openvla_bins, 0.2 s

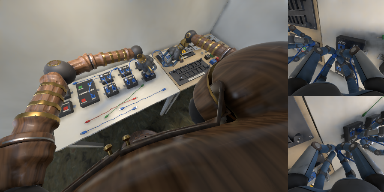R 199 -298 906, -51 49 71, -75 -65 -9, 19, tips 0 -18 176, 18 -3 177, -3 20 178, -15 0 175. L 65 -244 876, 41 13 90, -16 98 -7, 16, tips 0 16 176, 20 2 178, -3 -20 177, -15 1 176. Base. Camera 758, 0 -47 -88

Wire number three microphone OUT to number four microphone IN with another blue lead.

128 128 128 128 128 128 5 128 128 128 128 128 128 128 128 128 128 128 128 129 131 131 125 132 131 2 128 128 128 128 128 128 128 128 128 128 128 128 128 128 128
